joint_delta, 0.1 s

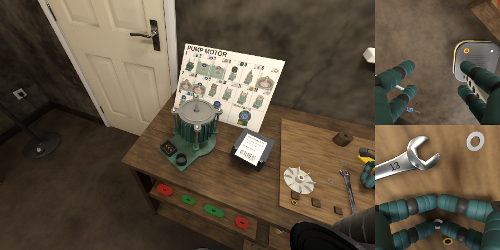R joints 90 120 -112 83 93 -69 22, 165 -684 6, 0 0 -100, 50 -87 0, 0, tips 19 -7 108, 19 7 108, -19 11 109, -19 -11 109. L joints 127 102 -99 128 -78 115 -60, 303 399 242, 0 0 -100, 0 -100 0, 56, tips 19 36 131, 19 -36 131, -19 -37 131, -19 36 131. Torso joints 618. Base. Head -18 47. Camera 127 -25 558, 65 -21 -73, -30 -95 0

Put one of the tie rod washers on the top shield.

R487514528546486484505500t500501499i500499499m500497498r500503498 L500500500500500500500499t500500500i500500500m500500500r500500500 B500500500 E499500
